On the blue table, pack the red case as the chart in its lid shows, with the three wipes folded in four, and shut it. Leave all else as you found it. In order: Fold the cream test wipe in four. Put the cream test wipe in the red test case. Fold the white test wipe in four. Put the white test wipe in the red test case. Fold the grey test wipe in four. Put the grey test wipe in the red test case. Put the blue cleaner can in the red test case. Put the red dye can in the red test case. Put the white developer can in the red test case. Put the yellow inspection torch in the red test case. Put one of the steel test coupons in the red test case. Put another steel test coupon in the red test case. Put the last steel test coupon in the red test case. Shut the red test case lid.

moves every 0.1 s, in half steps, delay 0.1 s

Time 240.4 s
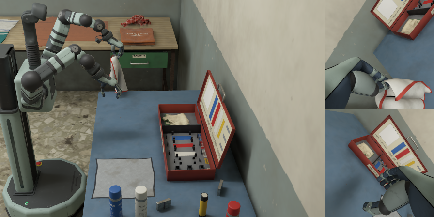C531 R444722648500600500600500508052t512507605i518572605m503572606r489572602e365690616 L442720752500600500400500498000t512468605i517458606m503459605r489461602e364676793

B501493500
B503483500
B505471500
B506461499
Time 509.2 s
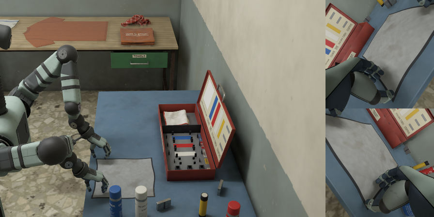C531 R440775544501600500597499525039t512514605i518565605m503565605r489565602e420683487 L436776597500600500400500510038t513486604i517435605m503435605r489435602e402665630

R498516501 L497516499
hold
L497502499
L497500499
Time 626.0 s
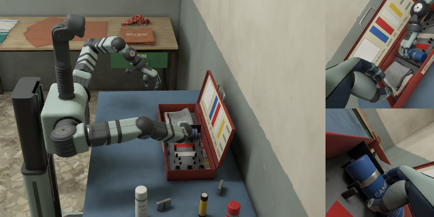C531 R532776647511592539492462592034t512515604i518561605m503562606r490564602e486711562 L493727677508600499401509509023t513479604i518443605m503443605r489443603e413691718

R498498496
hold
hold
hold
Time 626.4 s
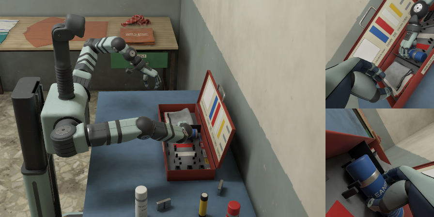C531 R532776647511592538492462592034t513515604i518561605m503563606r490565602e486711562 L493727677508600499401509509023t513479604i518443605m503443605r489443603e413691718

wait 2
Rt502519496i499489497m501492497
R497498495t501508499i500495499m500497499r500498500
Rt500499500i500501500m499500500r500501500
Rm499500500
Rt500499500m500501500r500501500
Rt500499500i500500499r500501500
Rt500497500i500501500m500502500r500502500
Rt500493500i500506500m500505500r500506500
Rt500492500i500506500m501505499r500505500
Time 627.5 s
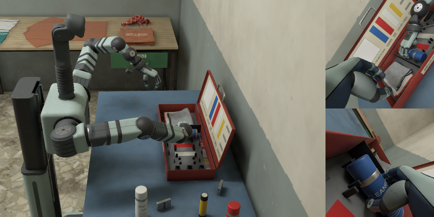C531 R532776647511592539492462592038t513514604i519565605m503566606r489568602e486711562 L493727677508600499401509509023t513479604i518443605m503443605r489443603e413691718

Rt500492500i499506499m501503499r500502500
Rt500492500i499501500r500499500
Rt500492500i499499500r500497500
R497500499
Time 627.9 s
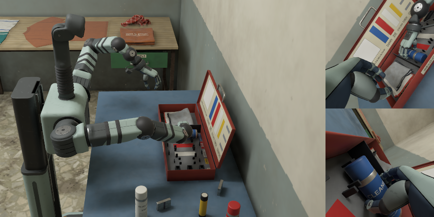C531 R532775647511592539493462592045t513511604i518569605m503568605r489570603e486711562 L493727677508600499401509509023t513479604i518443605m503443605r489443603e413691718

Rt500492501
Rt500492501
Rt500491500
Rt500491500
Rm500503500
Rt500491500
hold
Rt500490500m500504501
hold
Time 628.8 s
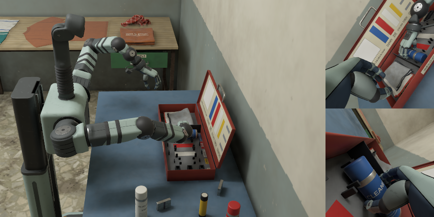C531 R532775647511592539492462592045t513510605i517569605m504567605r489569603e486711562 L493727677508600499401509509023t513479604i518443605m503443605r489443603e413691718

Rt500490499
Rm500504500
Rm500505500
R497494497m500504500
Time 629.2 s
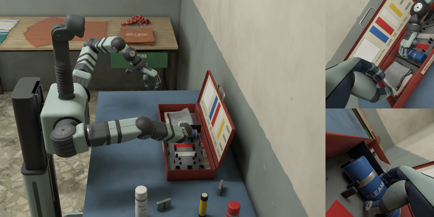C531 R532775647511592539492462592046t513509604i517569605m504568605r489569603e486711562 L493727677508600499401509509023t513479604i518443605m503443605r489443603e413691718

R497484495t500498500i500499500m500501500
R497474495500500500500t500508500i500496500m500498500
R497468493t501520499i500491499m500494499
R495466489t502527496i500487498m500492498
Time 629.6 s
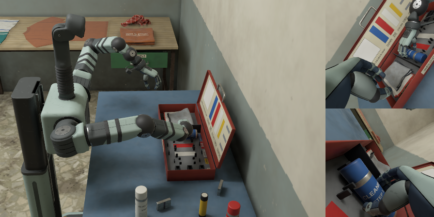C531 R532772646511592538493462592046t513509604i517567605m504568605r489569603e486708561 L493727677508600499401508509023t513479604i518443605m503443605r489443603e413691718

R496466486t500498500i500503500m500502500
R496464486t499489501m500504501
R495462485t499485502
R494462483
